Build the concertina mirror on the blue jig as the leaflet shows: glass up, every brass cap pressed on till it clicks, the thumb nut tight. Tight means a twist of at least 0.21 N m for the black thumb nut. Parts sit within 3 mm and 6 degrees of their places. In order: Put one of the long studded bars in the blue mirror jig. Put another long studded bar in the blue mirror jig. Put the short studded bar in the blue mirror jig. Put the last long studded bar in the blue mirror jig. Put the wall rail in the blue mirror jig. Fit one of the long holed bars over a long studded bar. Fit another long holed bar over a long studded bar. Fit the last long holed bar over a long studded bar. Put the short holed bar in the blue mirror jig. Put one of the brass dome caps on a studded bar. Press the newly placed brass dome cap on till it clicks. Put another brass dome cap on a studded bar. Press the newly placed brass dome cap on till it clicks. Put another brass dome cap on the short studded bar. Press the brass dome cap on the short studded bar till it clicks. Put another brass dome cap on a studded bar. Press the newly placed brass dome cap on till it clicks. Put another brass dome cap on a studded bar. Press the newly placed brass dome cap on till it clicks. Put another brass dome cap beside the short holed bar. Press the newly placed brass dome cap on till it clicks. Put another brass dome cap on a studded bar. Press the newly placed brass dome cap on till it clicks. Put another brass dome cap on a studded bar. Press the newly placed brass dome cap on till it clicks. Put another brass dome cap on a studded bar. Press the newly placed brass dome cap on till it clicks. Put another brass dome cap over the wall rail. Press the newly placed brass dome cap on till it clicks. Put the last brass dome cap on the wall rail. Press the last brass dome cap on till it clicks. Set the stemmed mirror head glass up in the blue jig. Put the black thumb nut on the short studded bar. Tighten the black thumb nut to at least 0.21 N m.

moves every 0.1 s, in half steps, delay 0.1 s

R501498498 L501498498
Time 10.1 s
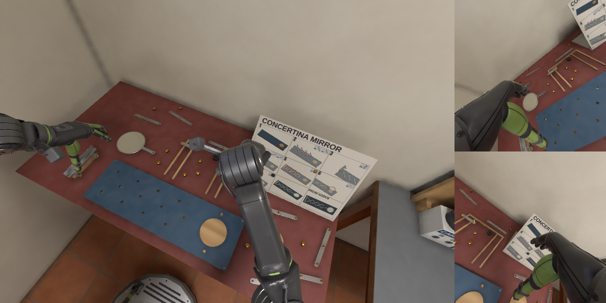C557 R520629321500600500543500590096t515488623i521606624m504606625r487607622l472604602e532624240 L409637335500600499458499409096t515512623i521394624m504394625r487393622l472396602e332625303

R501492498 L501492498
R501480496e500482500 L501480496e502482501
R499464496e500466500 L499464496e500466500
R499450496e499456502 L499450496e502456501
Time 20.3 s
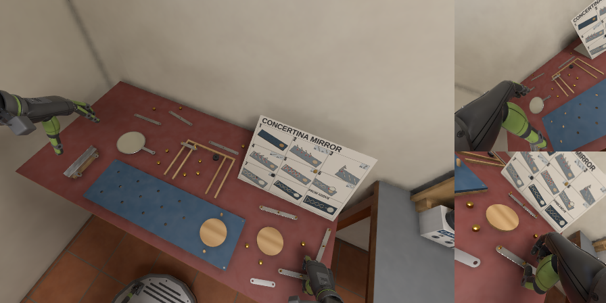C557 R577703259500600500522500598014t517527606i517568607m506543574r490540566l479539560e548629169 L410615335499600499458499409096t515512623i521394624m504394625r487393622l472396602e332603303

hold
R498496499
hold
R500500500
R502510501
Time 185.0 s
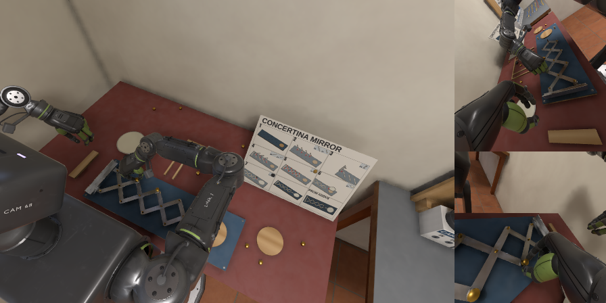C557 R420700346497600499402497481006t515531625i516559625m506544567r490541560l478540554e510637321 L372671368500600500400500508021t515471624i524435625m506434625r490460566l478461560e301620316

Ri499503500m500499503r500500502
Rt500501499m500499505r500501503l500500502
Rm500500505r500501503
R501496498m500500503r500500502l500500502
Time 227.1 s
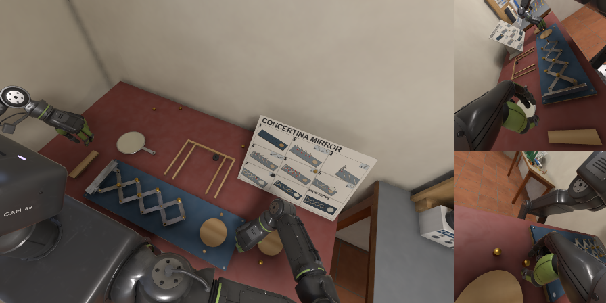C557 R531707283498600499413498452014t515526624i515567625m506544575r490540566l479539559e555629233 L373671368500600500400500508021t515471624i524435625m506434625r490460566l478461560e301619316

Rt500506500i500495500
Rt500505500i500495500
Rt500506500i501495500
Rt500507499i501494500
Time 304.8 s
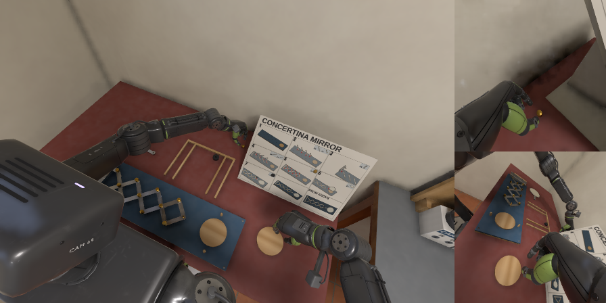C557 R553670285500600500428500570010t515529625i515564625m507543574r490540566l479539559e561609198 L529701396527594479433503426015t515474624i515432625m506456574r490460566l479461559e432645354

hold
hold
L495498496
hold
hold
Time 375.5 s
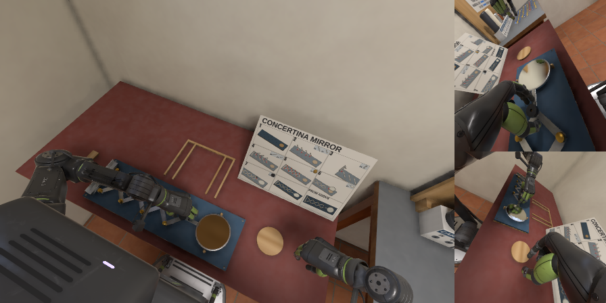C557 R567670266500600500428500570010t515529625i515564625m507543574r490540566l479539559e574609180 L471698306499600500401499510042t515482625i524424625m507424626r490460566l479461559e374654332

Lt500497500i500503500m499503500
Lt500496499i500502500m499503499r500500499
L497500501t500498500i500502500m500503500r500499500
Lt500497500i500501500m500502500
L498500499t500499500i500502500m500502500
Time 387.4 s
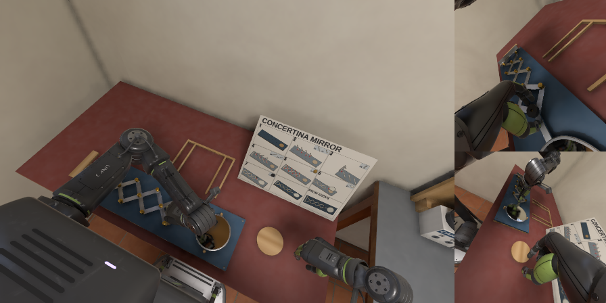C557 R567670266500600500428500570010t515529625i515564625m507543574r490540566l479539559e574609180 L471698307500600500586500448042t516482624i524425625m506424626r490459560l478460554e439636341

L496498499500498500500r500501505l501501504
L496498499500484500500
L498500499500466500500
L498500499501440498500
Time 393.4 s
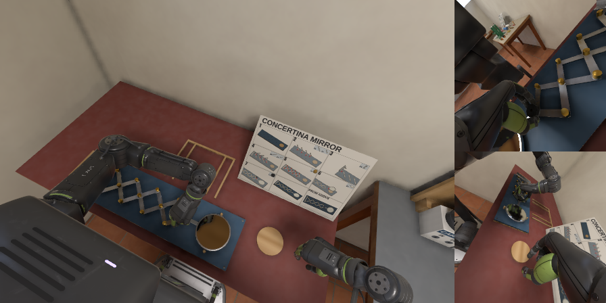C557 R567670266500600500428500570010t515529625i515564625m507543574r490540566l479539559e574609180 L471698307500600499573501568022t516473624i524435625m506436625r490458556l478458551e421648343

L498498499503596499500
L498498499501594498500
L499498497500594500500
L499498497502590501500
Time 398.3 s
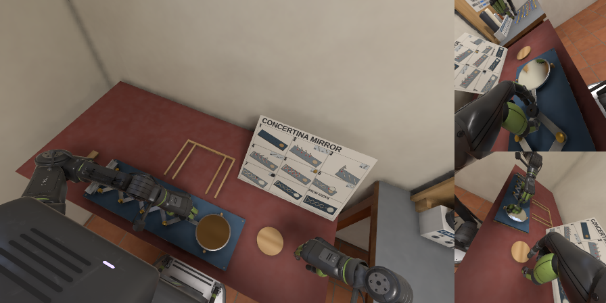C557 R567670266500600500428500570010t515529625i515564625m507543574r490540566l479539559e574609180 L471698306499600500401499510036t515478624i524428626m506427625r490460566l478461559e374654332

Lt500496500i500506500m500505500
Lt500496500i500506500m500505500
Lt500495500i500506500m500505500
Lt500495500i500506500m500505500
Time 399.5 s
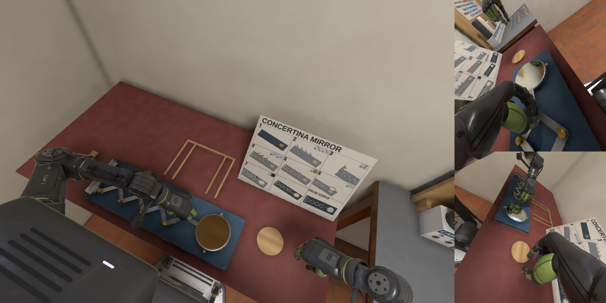C557 R567670266500600500428500570010t515529625i515564625m507543574r490540566l479539559e574609180 L470699306499600500403499526021t515472624i524437625m506435625r490460562l479460556e375652333

L498498499500592500500
L498498499500594500500r500499497l500499498
L498498499500594500500
L498498499498596499500
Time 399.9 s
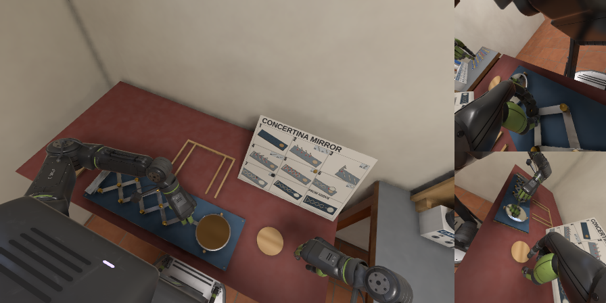C557 R567670266500600500429500570010t515529625i515564625m507543574r490540566l479539559e574609180 L471699306499600501440499580021t516472624i524437625m506435625r490460559l479459553e383648339

L498498499499596502500t500489497i499506498r500499498l500499498
L499498497499596502500
L499498497500596500500
L499498497500596500500r499499499
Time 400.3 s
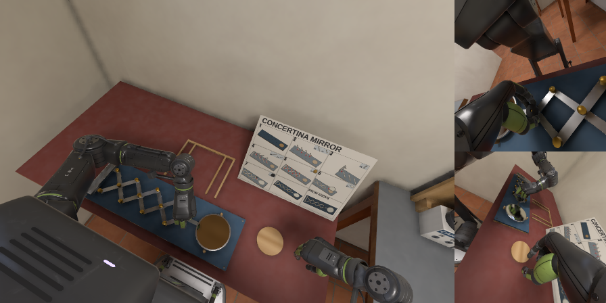C557 R567670266500600500428500570010t515529625i515564625m507543574r490540566l479539559e574609180 L471699307500600500507500600021t516473624i524437625m506435625r491459556l478458551e401648343

L497498497502596501500
L497498497502596501500
L496498499502594501500
L497498497500594500500
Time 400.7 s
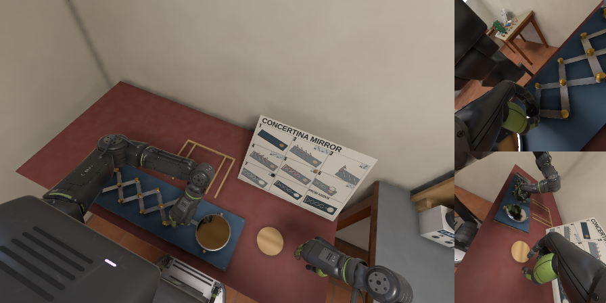C557 R567670266500600500428500570010t515529625i515564625m507543574r490540566l479539559e574609179 L471699307500600500570500572022t516473624i524437625m506436625r490458556l478458551e418647343

L499498497502596501500
L499498497502596501500t498488497r500499500
L497498497502596501500
L497498497502596501500
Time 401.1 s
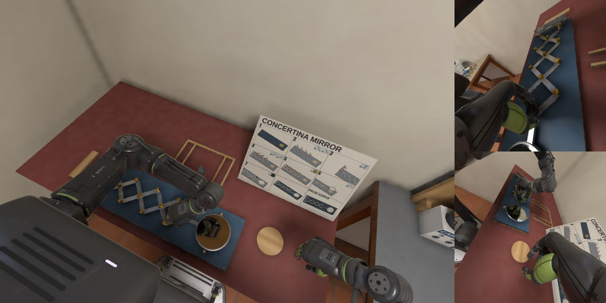C557 R567670266500600500429500570010t515529625i515564625m507543574r490540566l479539559e574609179 L471699307500600500599500510021t517473624i524437625m506436625r490458556l478458551e431645341

L496498499500588500500
L496498499500574500500
L497498497500552500500t499494499i500503500m500502500
L497498497502524501500t500501500i500500501m500501500
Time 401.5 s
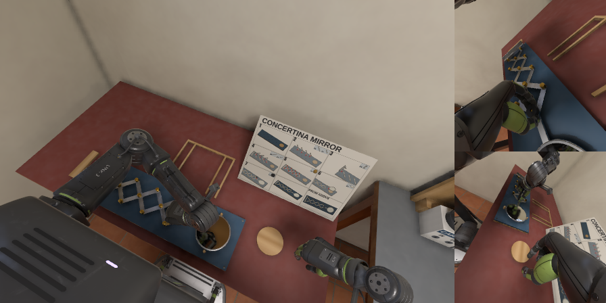C557 R567670266500600500429500570010t515529625i515564625m507543574r490540566l479539559e574609179 L471699307499600499588500453021t517472624i524436625m506435625r490457556l478458551e438637341

Lt500502500i500498500m500498500
Lt499504500i500496499m500496499
Lt499509500i500489499m500490500r500501502l500501501
Lt498510500r500503503l500500503
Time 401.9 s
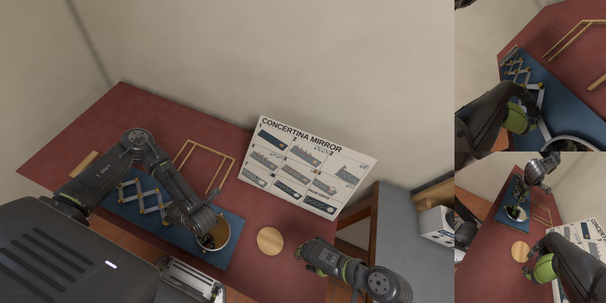C557 R567670266500600500428500570010t515529625i515564625m507543574r490540566l479539559e574609180 L471699306499600500585501448027t517475624i524433625m506433625r490457556l478458551e440636341

Lt498509499i499493500r500502506l500501503
Lt499503500r500501504l501502506
Lt499498500r500500503
Lr500500502l500500503
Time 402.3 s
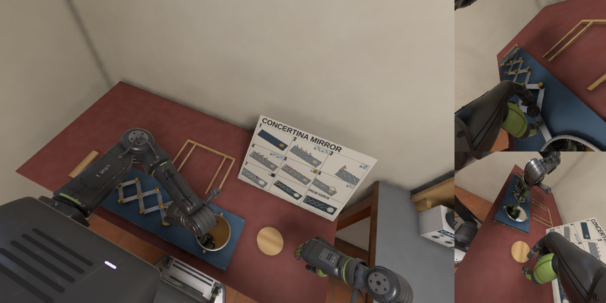C557 R567670266500600500428500570010t515529625i515564625m507543574r490540566l479539559e574609180 L471699306499600500585501448045t515485624i524425625m506425625r490460561l478460556e440636341

L498498499500492500500r500500502l500500502
L497498501500480500500r500500502
L497500501501456498500r500500502
L498500499501428498500r500500502l501500501
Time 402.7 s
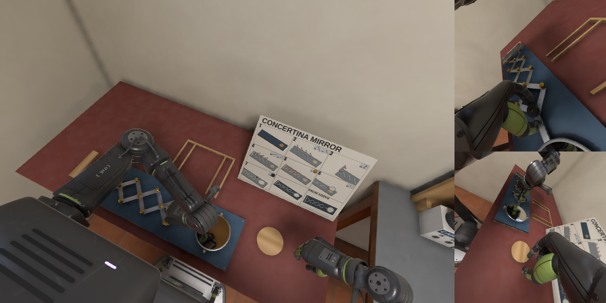C557 R567670266500600500428500570010t515529625i515564625m507543574r490540566l479539559e574609180 L471699307499600500590501457042t515482624i523425625m506425625r490460564l478461559e439637341

L498498499501410498500r500500502
L496498499498406499500
L496498499498404499500
L498498499501404498500
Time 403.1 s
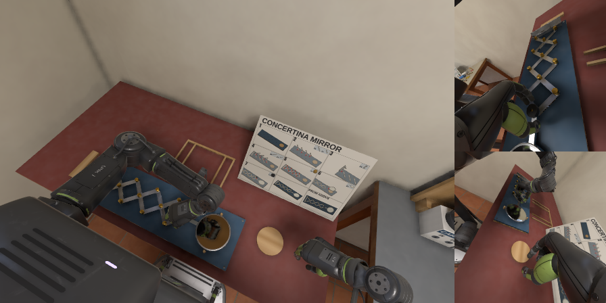C557 R567670266500600500429500570010t515529625i515564625m507543574r490540566l479539559e575609180 L471699306500600500598500522042t515482624i523425625m506425625r490460566l479461559e433642342

L498500499501406498500
L496500499500406500500
L496498501500406500500
L496498499501406498500
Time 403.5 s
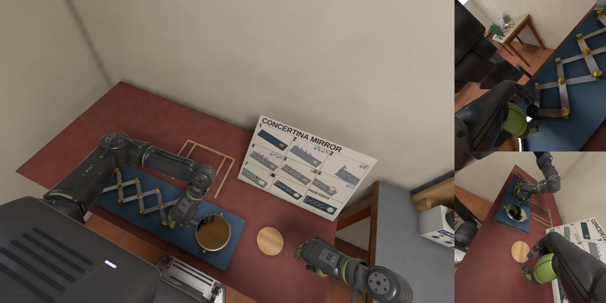C557 R567670266500600500428500570010t515529625i515564625m507543574r490540566l479539559e574609180 L471699306499600500560500580042t515482624i523425625m506425625r490460566l479461559e420646343

L498498499501404498500
L498498499501408498500
L498498499501426498500
L496498499500448500500
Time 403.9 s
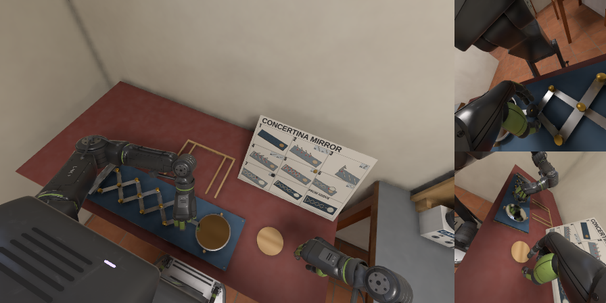C557 R567670266500600500429500570010t515529625i515564625m507543574r490540566l479539559e574609179 L471699307500600501495499600042t515482624i523425625m506425625r490460566l479461559e402649343

L496498499498466499500
L498498499499480497500
L498500499501492498500
hold
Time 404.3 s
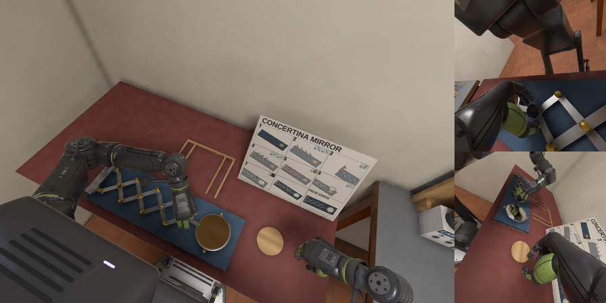C557 R567670266500600500429500570010t515529625i515564625m507543574r490540566l479539559e574609180 L471698306500600500473500596042t515482624i523425625m506425625r490460566l479461559e394650341

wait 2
L496498499t501498500i500501500m500501500
Lt501493499i500503500m500503499r500500498l500500499
L496498501t500495500i500504500m500505500r500499500l500501500
Lt500496500i500504500r500500501
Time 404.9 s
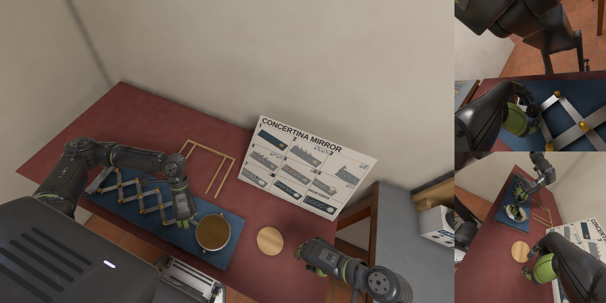C557 R567670266500600500428500570010t515529625i515564625m507543574r490540566l479539559e574609180 L471699307500600501473499596037t515478624i523426625m506427625r490460565l479461559e394650341

Lt500498500i500504500m500504500r500500501l500500501
Lt500497500i500504500m500505500
Lt500497500i500504500m500505500
Lt500497500i500504500m500504500
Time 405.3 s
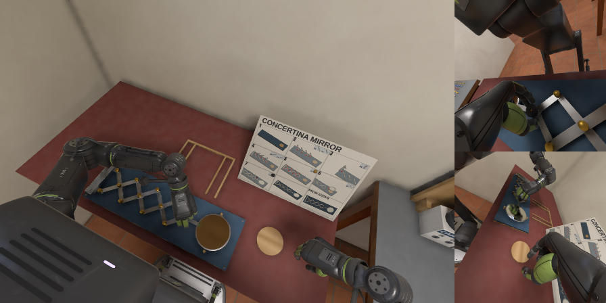C557 R567670266500600500428500570010t515529625i515564625m507543574r490540566l479539559e574609180 L470699307500600501473499596028t515475624i523431625m506432625r490460566l479461560e394649341

Lt500497500i500504500m500499500
Lt500497500i500504500m500499500
Lt500501500i500504500
Lt500498500i500501500m500502500
Lt500494499i500503499m500504499r500500498l500500498
Lt501489497i499503498m500506498r500500497l501500497
L498498499500506500500
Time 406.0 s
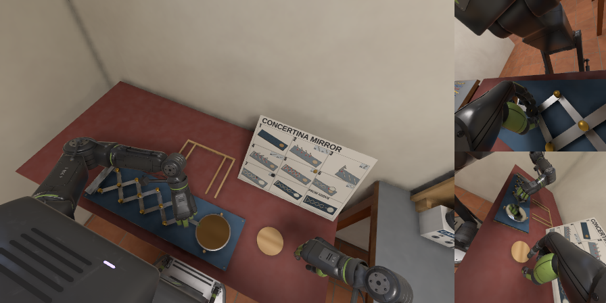C557 R567670266500600500429500570010t515529625i515564625m507543574r490540566l479539559e574609180 L470699307500600501473499596023t515473624i524435625m506434625r490460565l478461559e394649341

L498498499500520500500t500492498i499504499r500500497l501499497
L499498497500542500500m500504499r500500497
L499498497500566500500l500500498
L498498499500572500500m500504499r500500497l500500498
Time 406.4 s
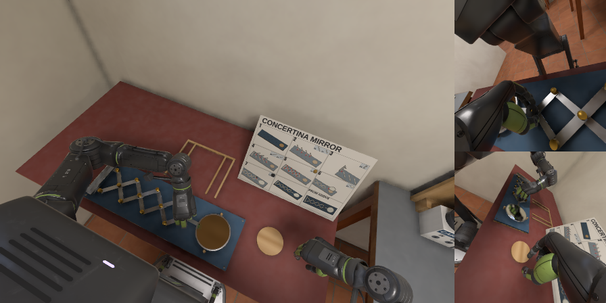C557 R567670266500600500428500570010t515529625i515564625m507543574r490540566l479539559e574609180 L470699307500600501495499600022t516472624i523436625m506435625r490460561l479460556e398650342

L498498499500562500500t499490498m500504499l500500498
L496498499500542500500t499495499i500502499m500502499r500500499l500500499
Lt499500500i500501500m500500499r500500501l500500501
L499498497502506501500t500502500i500498500m500498500
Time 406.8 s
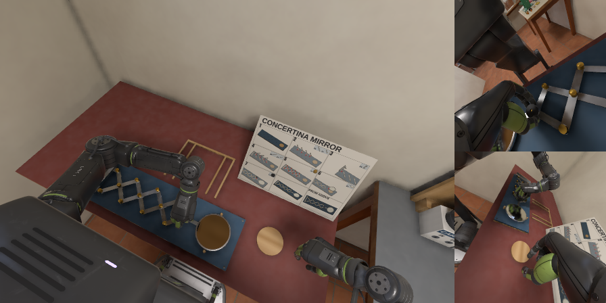C557 R567670266500600500428500570010t515529625i515564625m507543574r490540566l479539559e574609180 L470699307500600500533500594022t516472624i523435625m506435625r490460559l479460554e409649343

Lt500504500i500496500m500496500
L498498499500500500500t499509500i500490500m500491501r500500502l500500502
Lt499509500m500492500l501501502
Lt499505500r500500502l501501503
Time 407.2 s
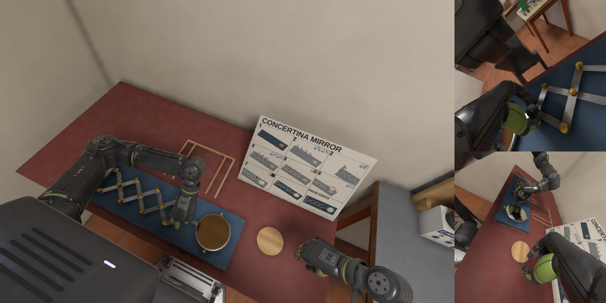C557 R567670266500600500429500570010t515529625i515564625m507543574r490540566l479539559e574609179 L470698307500600501534499594035t516479624i523429625m506428625r490460561l478460556e410649343

Lm500498500r500500502
Lr500500502l500500502
Lr500500502
L496498499500492500500r500500502l500500501
L496498499500478500500l500500501
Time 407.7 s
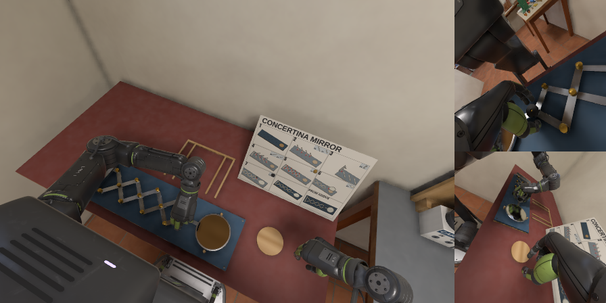C557 R567670266500600500429500570010t515529625i515564625m507543574r490540566l479539559e574609180 L470698307500600500534500594042t515482624i523425625m506425625r490460564l479461559e410649343

L498498499501458498500
L498498499501434498500
L496500499500430500500
L496498499498448499500
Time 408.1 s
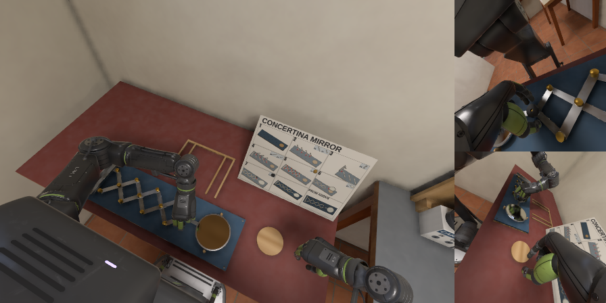C557 R567670266500600500428500570010t515529625i515564625m507543574r490540566l479539559e574609180 L470698307500600501504499600042t515482624i523425625m506425625r490460566l479461559e402650342

L498498499499468497500
L500498500501478498500
L498498499500486500500
hold
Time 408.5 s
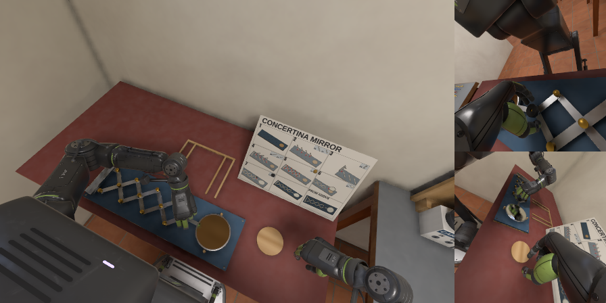C557 R567670266500600500429500570010t515529625i515564625m507543574r490540566l479539559e574609180 L470698307500600501475500597042t515482624i523425625m506425625r490460566l479461559e394651341

hold
hold
hold
L499500497t500496500i500501500m500502500
Lt501485497i500507499m500507498r500499498l500500498
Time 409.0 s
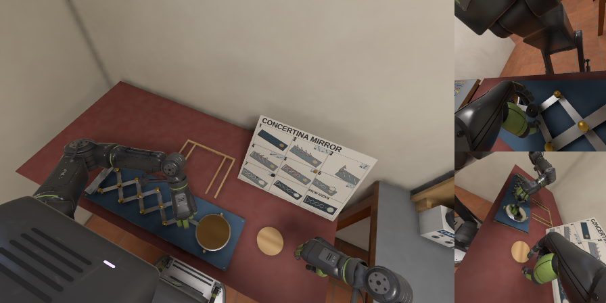C557 R567670266500600500428500570010t515529625i515564625m507543574r490540566l479539559e574609180 L470698307500600500472500596042t515482624i523425625m506425625r490460566l479461559e393651340

L498500499t500494499i500503500m500503499r499500500l501500500
Lt501484497i499509499m500508498r500499498l500500498
Lt499505501i500503500m500503501r500500502l500500501
Li500503500r500500501
